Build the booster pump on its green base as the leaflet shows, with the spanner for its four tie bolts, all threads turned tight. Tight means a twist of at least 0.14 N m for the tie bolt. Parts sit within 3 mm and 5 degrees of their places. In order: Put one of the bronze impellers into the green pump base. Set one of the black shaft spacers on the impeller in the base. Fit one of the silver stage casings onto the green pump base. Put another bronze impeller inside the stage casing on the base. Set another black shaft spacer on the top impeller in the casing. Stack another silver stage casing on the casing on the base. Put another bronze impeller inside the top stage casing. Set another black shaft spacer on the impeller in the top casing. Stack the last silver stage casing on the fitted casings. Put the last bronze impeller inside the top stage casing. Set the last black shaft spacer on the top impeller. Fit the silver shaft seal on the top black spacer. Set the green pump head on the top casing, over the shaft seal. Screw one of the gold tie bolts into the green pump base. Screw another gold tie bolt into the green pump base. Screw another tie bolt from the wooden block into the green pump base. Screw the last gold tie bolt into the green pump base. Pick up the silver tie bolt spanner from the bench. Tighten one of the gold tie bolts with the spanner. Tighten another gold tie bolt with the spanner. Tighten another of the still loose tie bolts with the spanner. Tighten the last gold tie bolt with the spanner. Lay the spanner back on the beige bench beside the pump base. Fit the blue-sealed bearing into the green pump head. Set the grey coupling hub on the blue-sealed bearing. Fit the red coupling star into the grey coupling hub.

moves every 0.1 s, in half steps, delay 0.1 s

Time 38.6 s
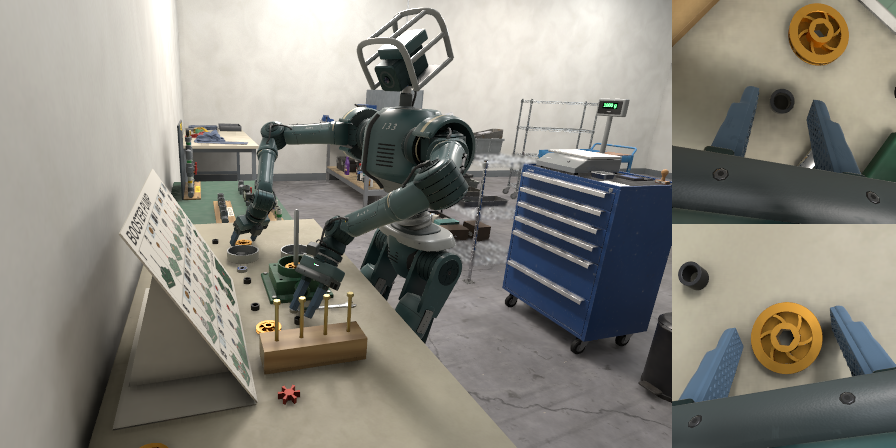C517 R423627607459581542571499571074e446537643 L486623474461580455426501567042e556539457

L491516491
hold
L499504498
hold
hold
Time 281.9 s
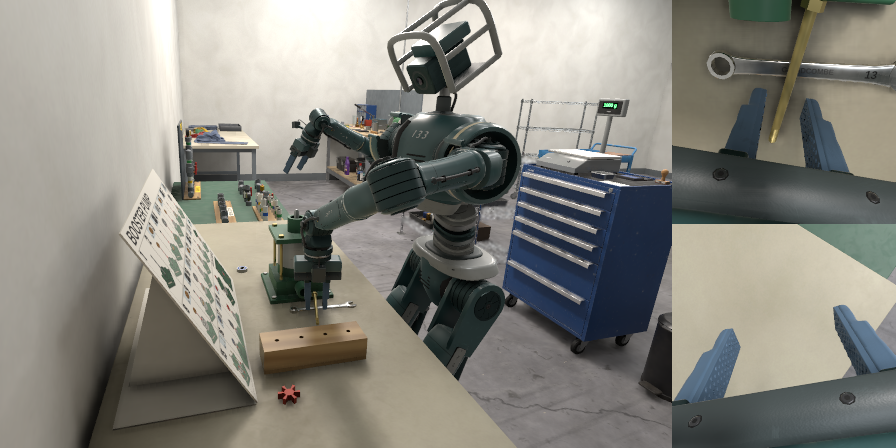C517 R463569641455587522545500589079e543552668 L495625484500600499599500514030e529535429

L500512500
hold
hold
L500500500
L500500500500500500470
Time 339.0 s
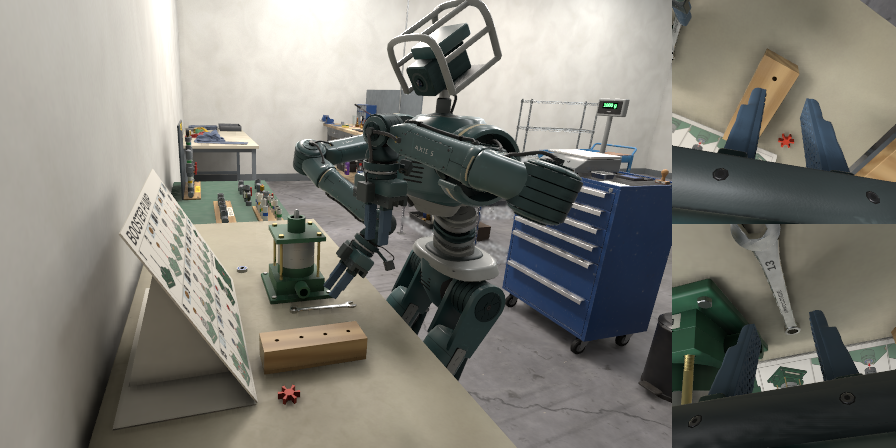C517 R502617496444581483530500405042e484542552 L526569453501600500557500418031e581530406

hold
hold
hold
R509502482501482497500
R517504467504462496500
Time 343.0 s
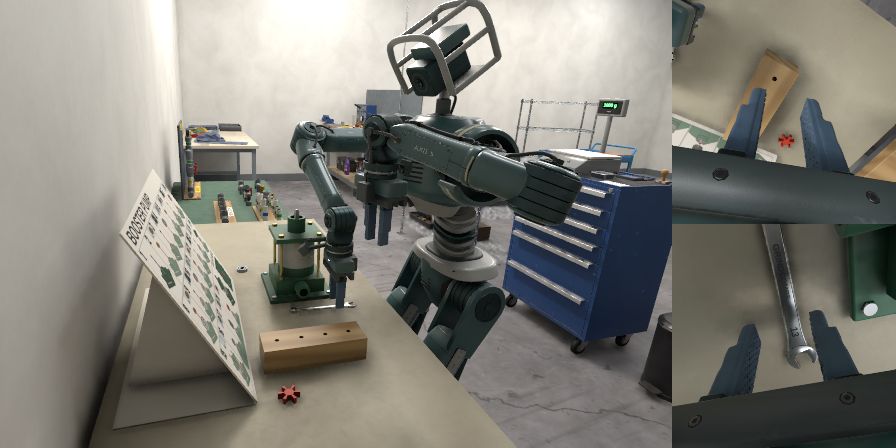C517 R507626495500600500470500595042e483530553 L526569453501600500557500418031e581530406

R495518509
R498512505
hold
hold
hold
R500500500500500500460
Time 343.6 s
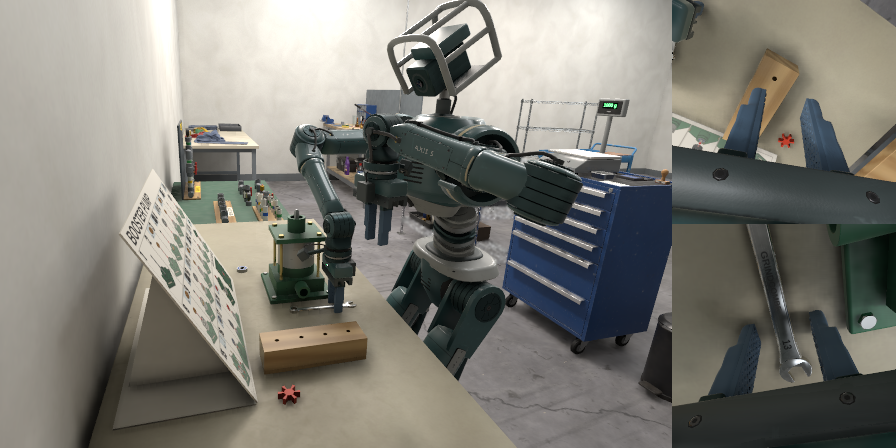C517 R506629497500600500470500595042e482532553 L526569453501600500557500418031e581530406

R500500500500500500460
R500500500500500500460
R500500500500500500468
hold
hold
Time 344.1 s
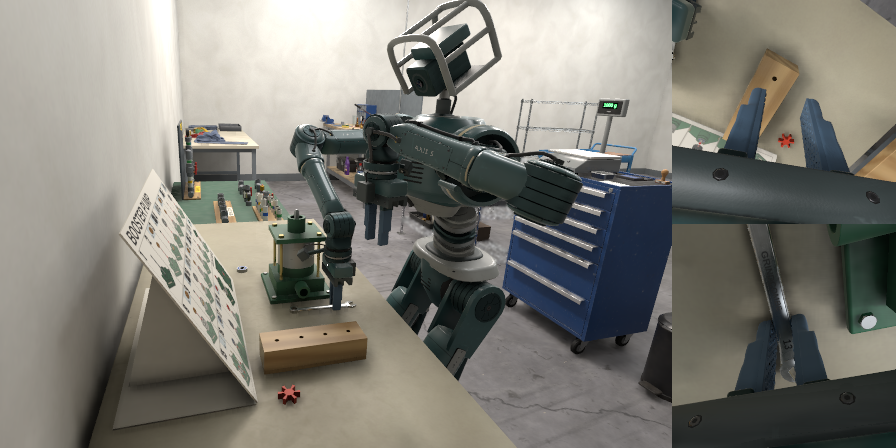C517 R506629497500600500470500595014e482532553 L526569453501600500557500418031e581530406

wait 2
R500498500
R501492497
R503486492
R504480485
R506472481
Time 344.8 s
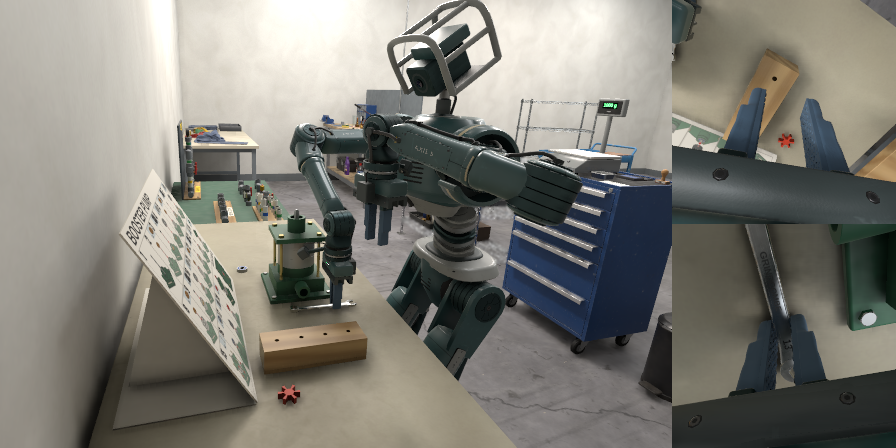C517 R506628496500600500470500595014e482532553 L526569453501600500557500418031e581530406

R507466479
R497454481500496500500
R484432486501488502500
R471416494504480503500
R460406504504476504500
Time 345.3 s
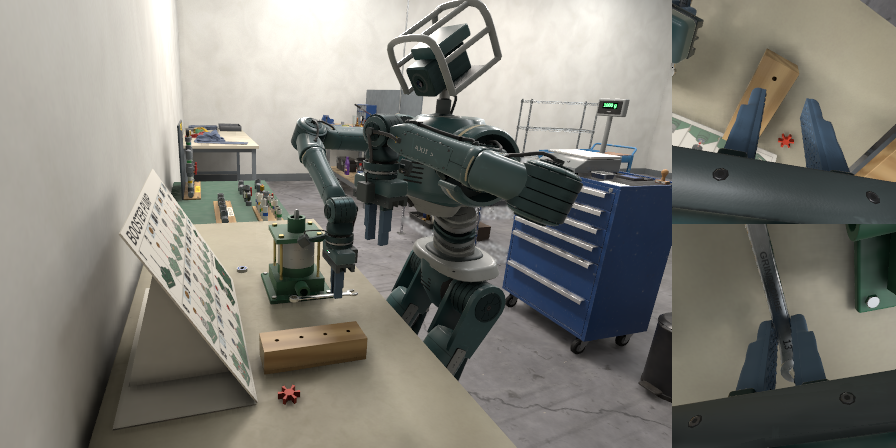C517 R506616491499600500466500594014e483526553 L526569453501600500557500418031e581530406

R451406509505472506500
R449406510507472505500
R447408510507470505500e500450527
R441412511505466506500e500454527
R427428514504460509500e498466528
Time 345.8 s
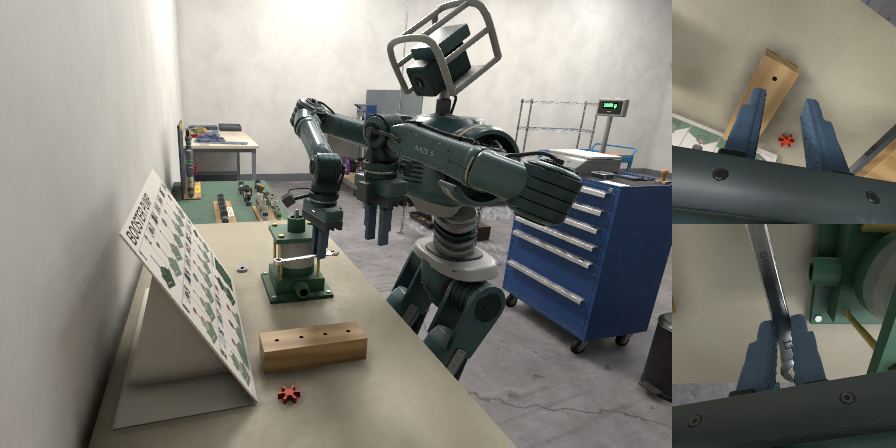C517 R493591493494600504443493582014e482513560 L526569453501600500557500418031e581530406

R410452516506450513500
R405478516506448513500
R411498515506450513500
R434514510504462509500
R465524506503480505500
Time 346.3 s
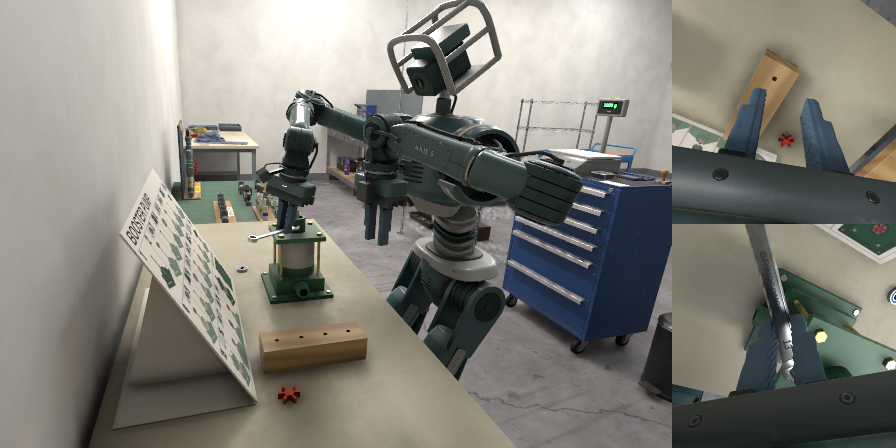C517 R470580497482598504415483550014e480509567 L526569453501600500557500418031e581530406

R489522501
R499512498498498501500
hold
hold
hold
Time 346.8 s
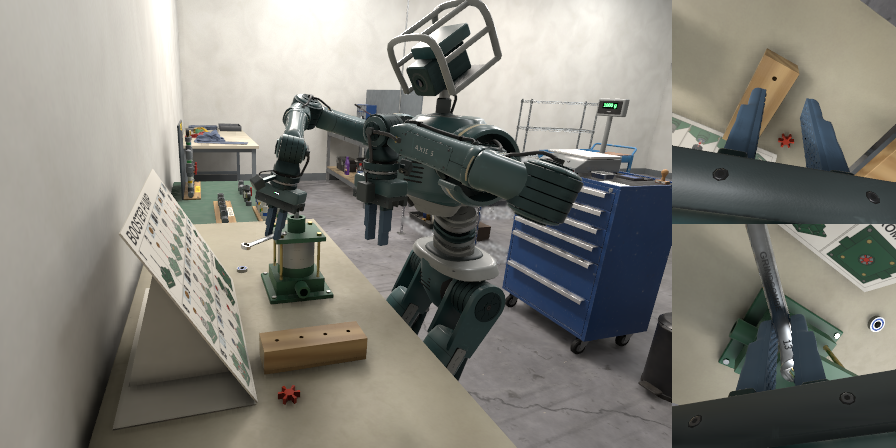C517 R466584497480598503411481542014e479512568 L526569453501600500557500418031e581530406

R500504500501502502500
R502508499
R502508499500502500500
R500504500
R498502501
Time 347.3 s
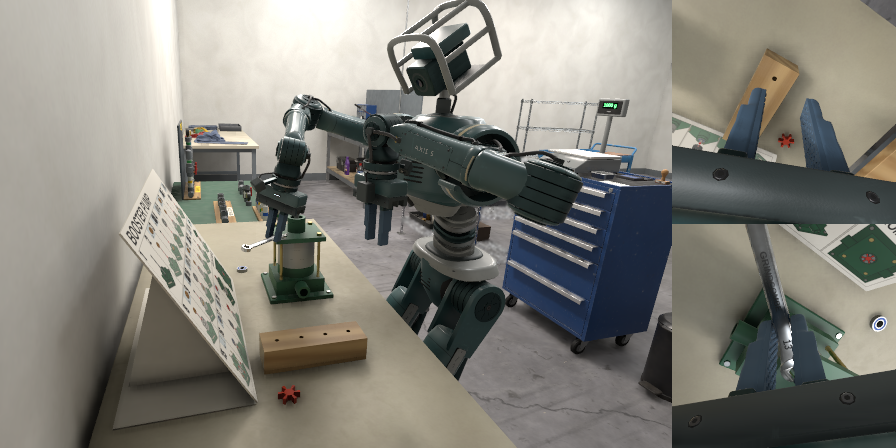C517 R466585497479598503412480543014e479512567 L526569453501600500557500418031e581530406

R496502502
R496500502
R496500502499500498500
R497502499497500490500
R497506499497500479500
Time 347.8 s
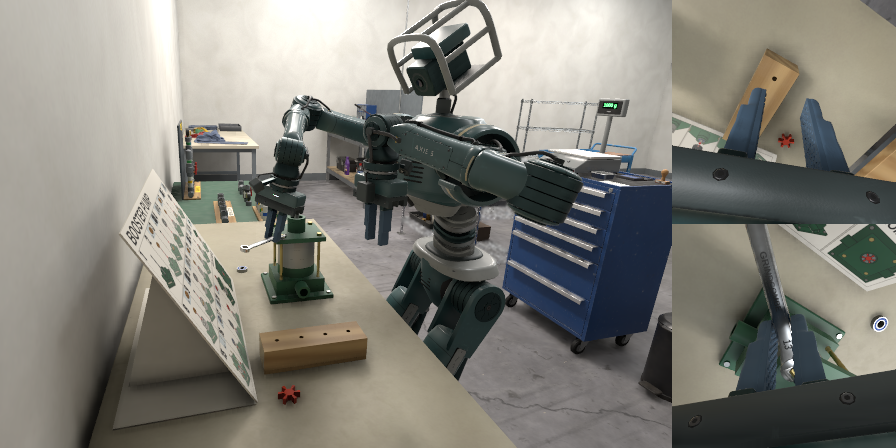C517 R466586498481598503412482543014e479513568 L526569453501600500557500418031e581530406

R498508501496500473500
R498508501494500474500
R500504500496498484500
hold
hold
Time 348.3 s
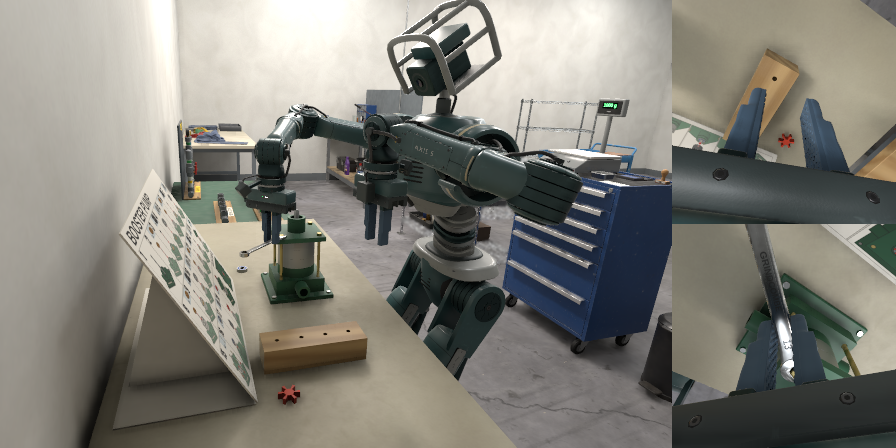C517 R465587498501600500410501543014e476519570 L526569453501600500557500418031e581530406

R493500504501516502500
R487500506501536502500
R485500510500546500500
R484500512500550500500
R485500514500554500500e500488509
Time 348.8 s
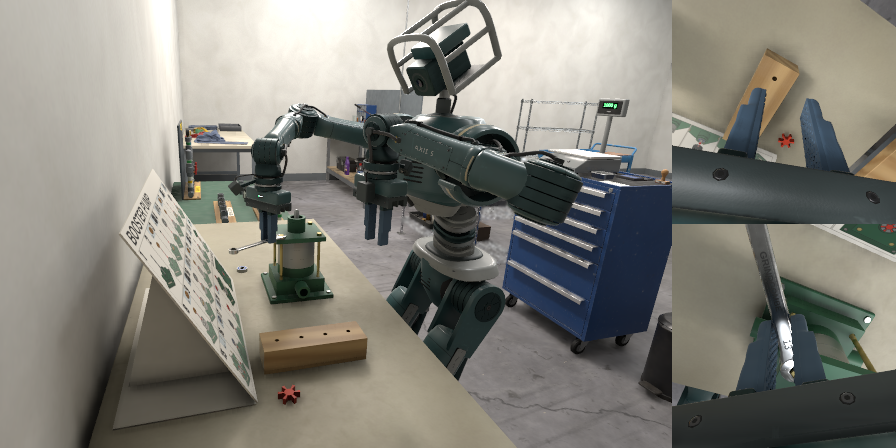C517 R463587499500600500424500566014e476519571 L526569453501600500557500418031e581530406

R486500516501554502500
R488500517501552502500
R488500517500552500500
R489500519500554500500
R492498520501554502500
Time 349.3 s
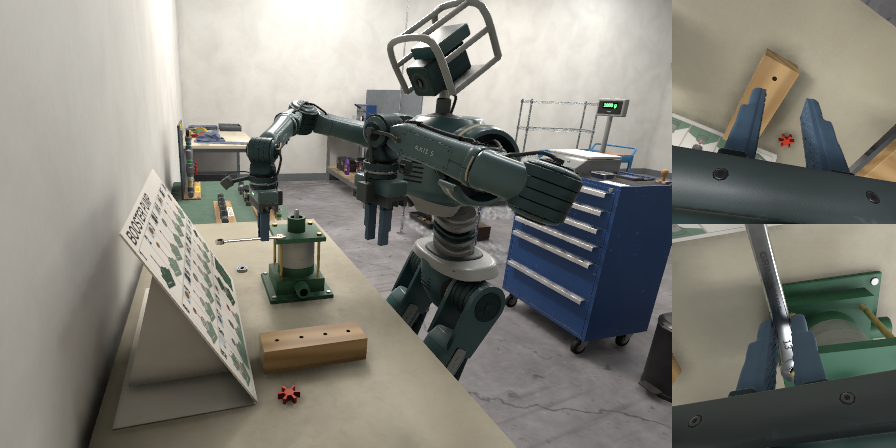C517 R459588504500600500466500594014e476516574 L526569453501600500557500418031e581530406

R495498521501554502500
R497498521500554500500
R499500521500554500500
R502500521500552500500e502482517
R503500521500554500500
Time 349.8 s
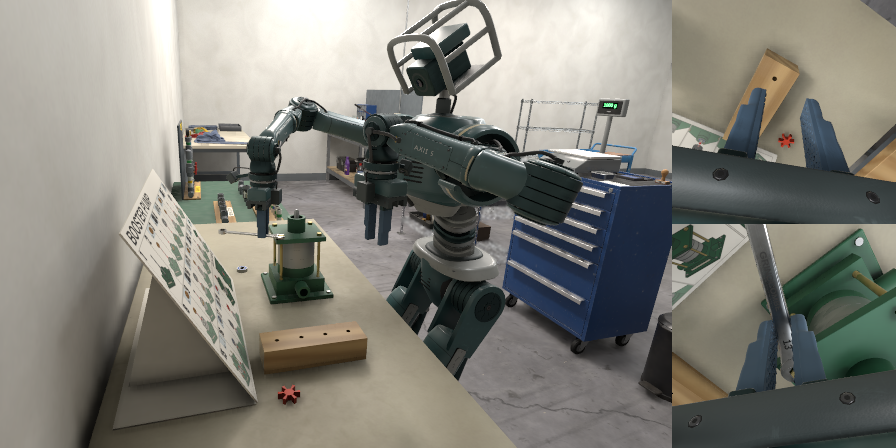C517 R458588509499600500515500599014e475514579 L526569453501600500557500418031e581530406

R505498520502552499500
R506498517500546500500
R504498513500538500500
R504498507500522500500
R501498502500508500500
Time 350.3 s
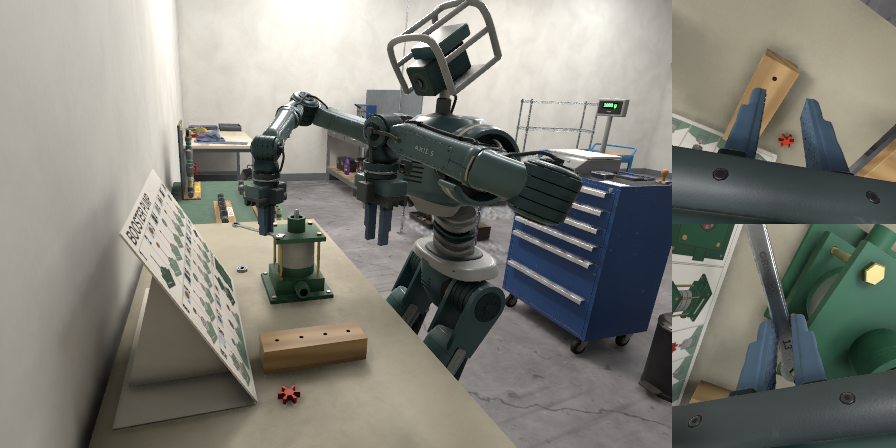C517 R460588514499600500553500585014e476510583 L526569453501600500557500418031e581530406

hold
hold
R497498499500496500500
R496498497500492500500
R493500499
R487502502
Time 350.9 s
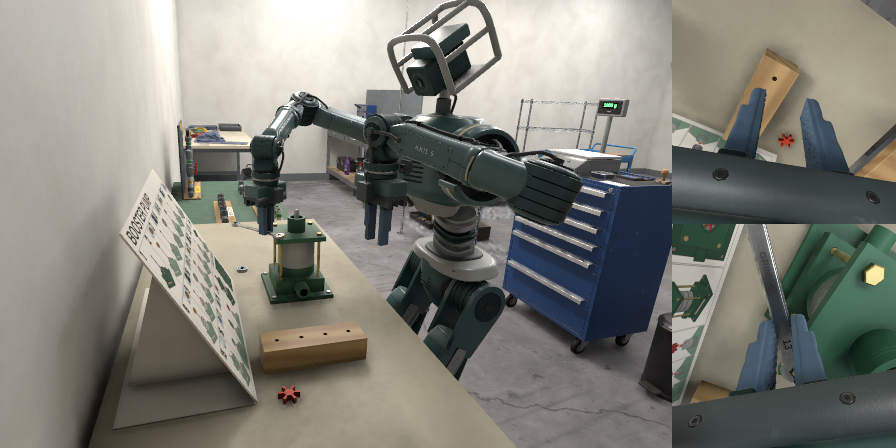C517 R459587514499600500551500586014e476510583 L526569453501600500557500418031e581530406

R490500503
hold
hold
R494500501
R486500503
R484500504
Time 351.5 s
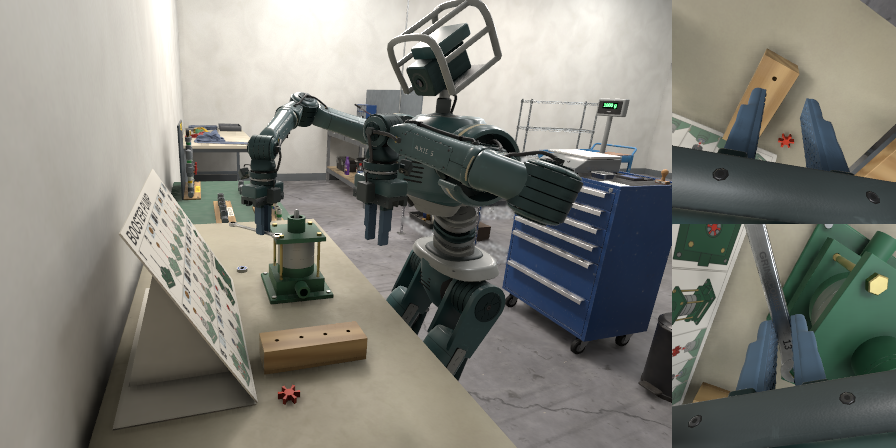C517 R457587514499600500551500586014e475511583 L526569453501600500557500418031e581530406

R488496504
R495482503
R499468498500496500500
R505458491504478500500
R509454482509460500500
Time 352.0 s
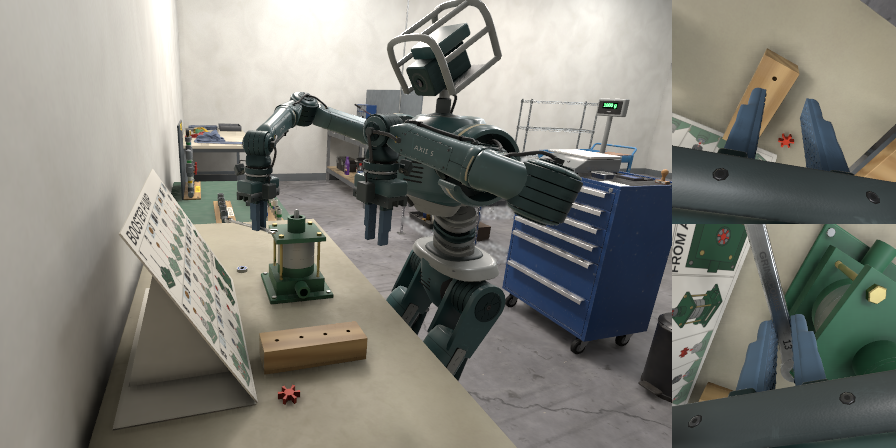C517 R455584515500600500550500586014e476510584 L526569453501600500557500418031e581530406

R511454477511448499500e513482462
R512462474512442501500e514484460
R513476476513442503500e512492461
R513490476513442503500e510498462
R512508474511442504500
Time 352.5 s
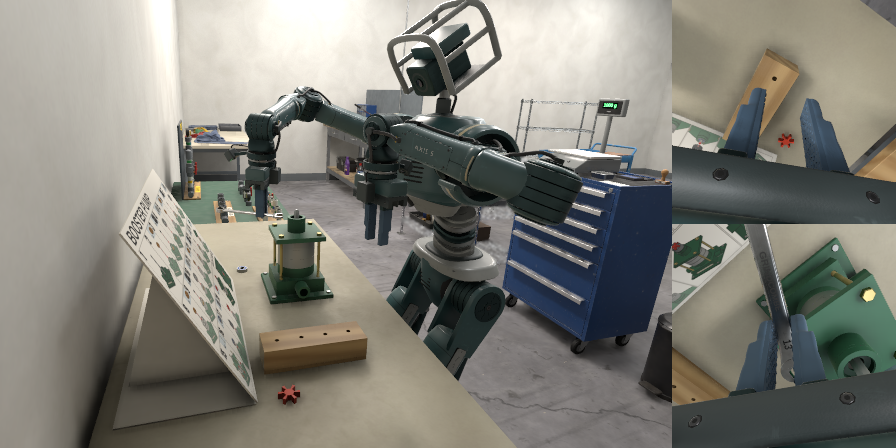C517 R457574509496600509506491599014e479507575 L526569453501600500557500418031e581530406

R511522472510442506500
R510534475509446505500
R507538479509454505500
R505536487506470504500
R502530495501486502500
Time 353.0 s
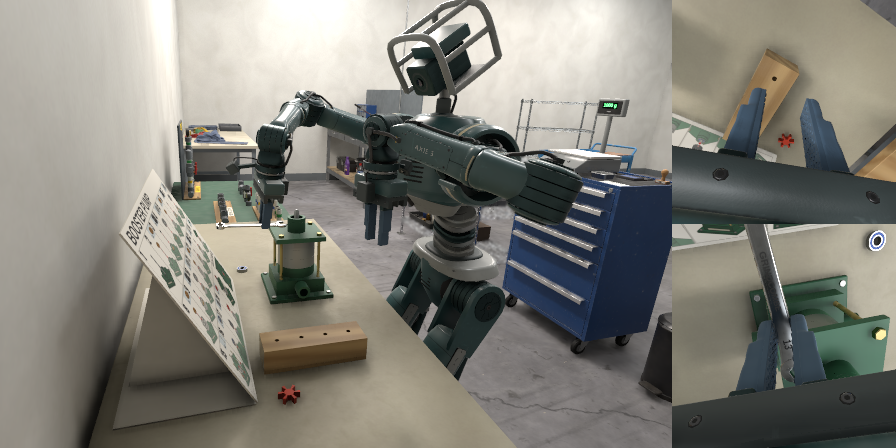C517 R460580502486598515458481589014e480510566 L526569453501600500557500418031e581530406

R502518499
hold
hold
R498504501502504499500
R498508501502508499500
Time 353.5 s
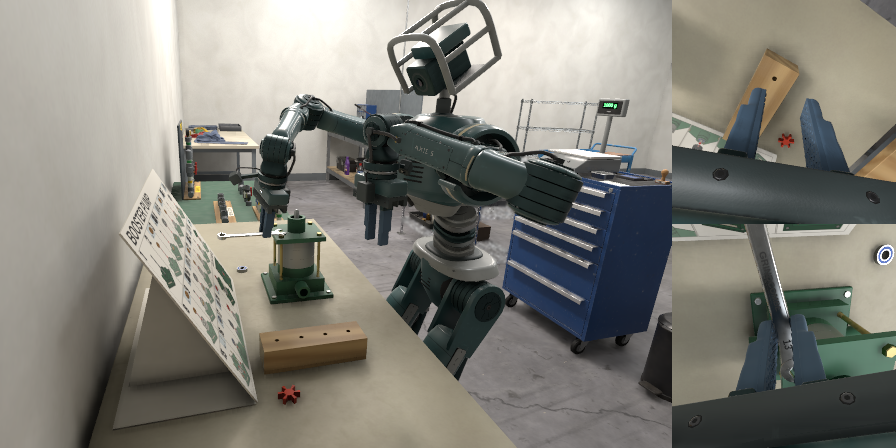C517 R460584502485598514453480586014e480512565 L526569453501600500557500418031e581530406

R500508500
R500504500
R498502501
hold
R497500504
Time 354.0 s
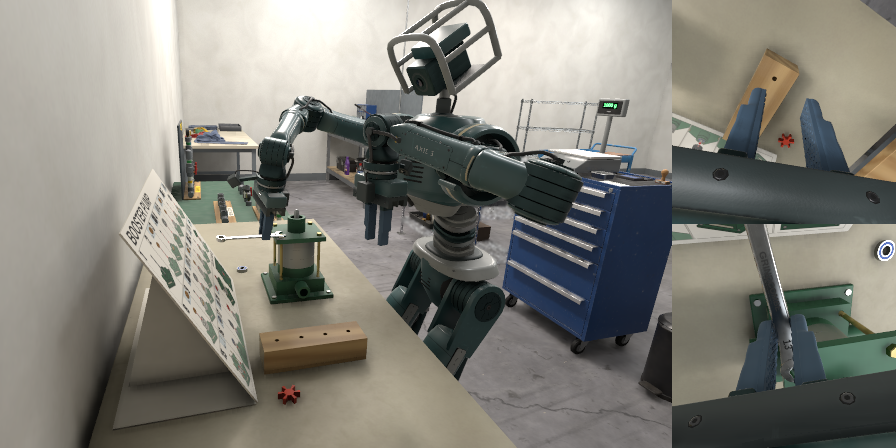C517 R460586502486598515455480587014e480513564 L526569453501600500557500418031e581530406

R497500504499500498500
R499502503491500491500
R498504501483500484500
R500508500481500480500
R500508500482500482500
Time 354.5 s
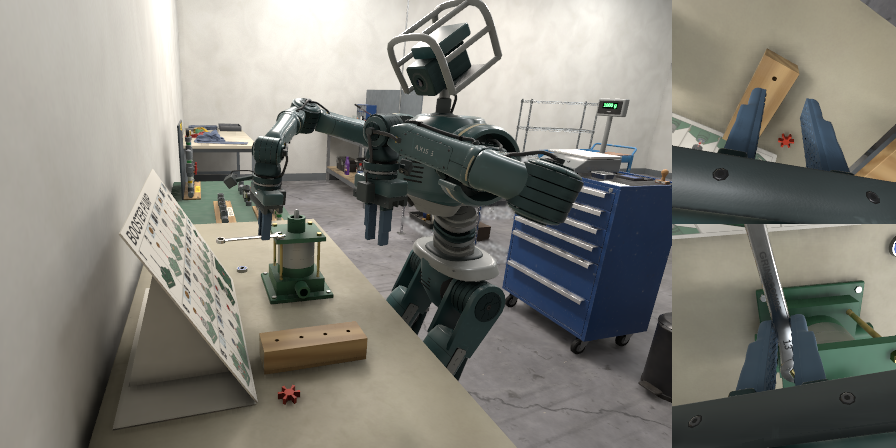C517 R460586502494600507454491589014e478515568 L526569453501600500557500418031e581530406

R500504500488500490500
hold
hold
R498500505500514500500
R495502512500532500500
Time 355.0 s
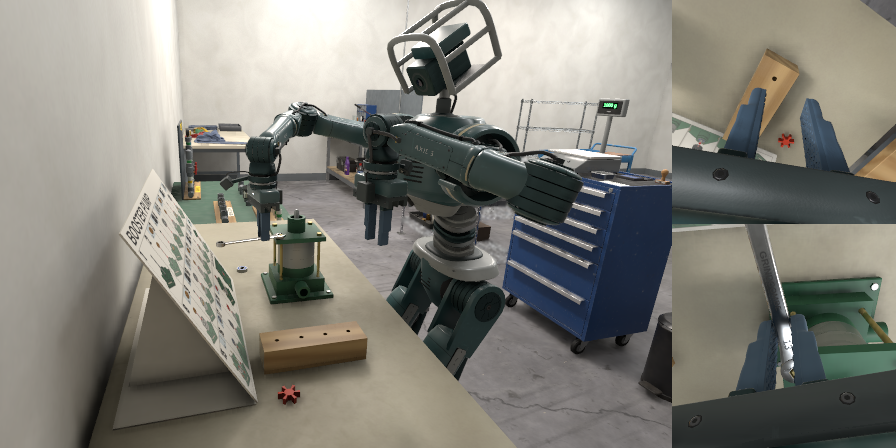C517 R460587502501600500455500589014e476518573 L526569453501600500557500418031e581530406

R495502516500546500500e500488509
R494502519500550500500
R495500516500544500500
R497500513500536500500
R499500507501524502500
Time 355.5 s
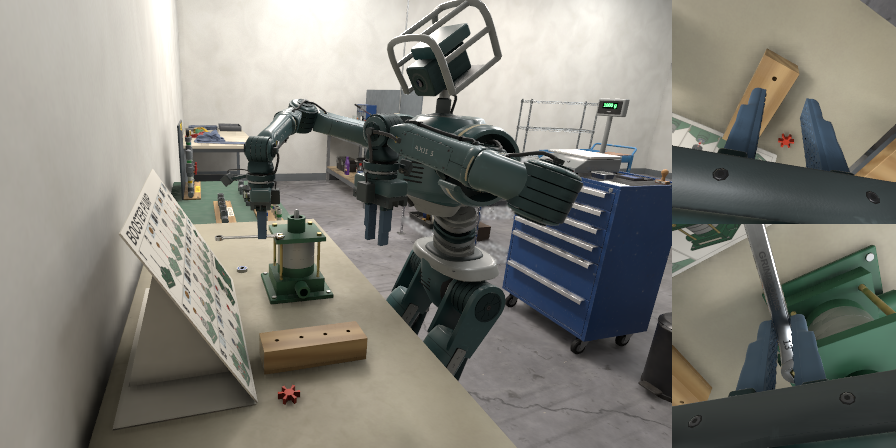C517 R458587506501600500491500600014e476516576 L526569453501600500557500418031e581530406

R500500504
hold
hold
R499500498500498500500
R498500496500492500500
R493500495500492500500
